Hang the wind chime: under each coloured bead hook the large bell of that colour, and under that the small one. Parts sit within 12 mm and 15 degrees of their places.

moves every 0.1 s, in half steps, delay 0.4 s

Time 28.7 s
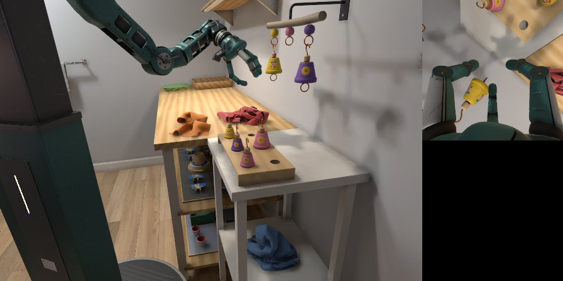C521 R534536482556580480490531595059t500462652i532519653m468519653e452518471

R483564436
R486552450501500502500
R491538463
R494522479
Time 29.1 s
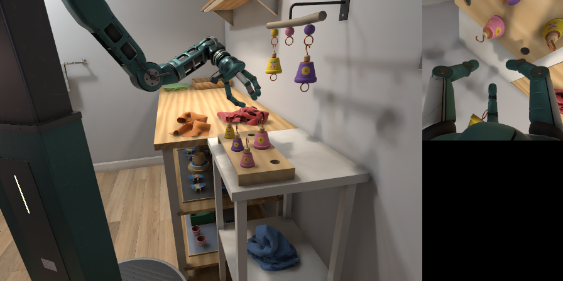C521 R530552467555581480490530595059t500462652i532519653m468519653e445528459

R496514489
hold
hold
hold
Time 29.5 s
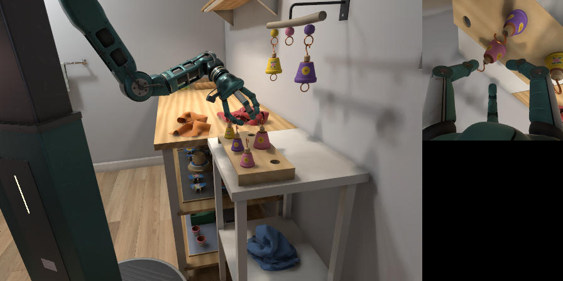C521 R528564455554582480490529595059t500462652i532519653m468519653e438532451

R508516497
R514536493502500499500
R520548491
R522550490t500502500i498499500m502499500
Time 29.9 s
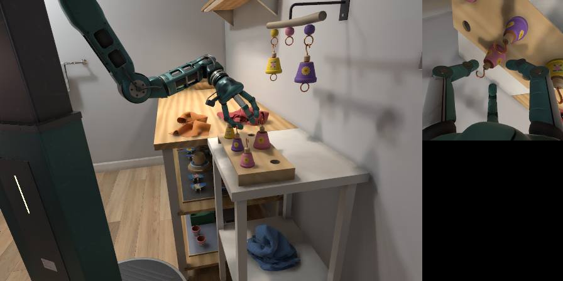C521 R527566454554582480491529595059t500462652i532519653m468519653e437533450

R518546491501498502500i496498499m504498499
R513536493t500506499i492495498m509495498
R508520497t500501500i499499500m502499500
Ri502501501m498501501
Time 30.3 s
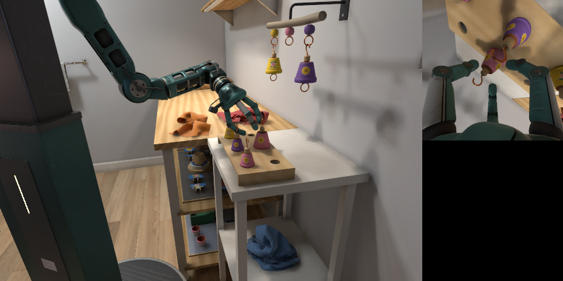C521 R530572453554582481491529595059t500462652i532519653m468519653e439533449

hold
Rt500502500i498499500m502499500
Rt500508500i492495500m508495500
Rt500511500i489494500m511494500
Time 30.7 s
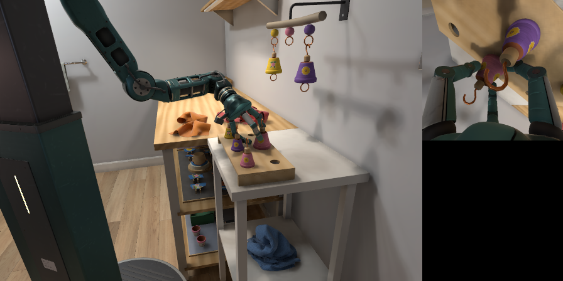C521 R533580451554582481490528595047t500466652i527515651m473516652e441531450

Rt500511500i490494500m505497500
Rt500502499i499499499m504498498
Rt500505497i497498497m509495495
Ri496498496m511493494
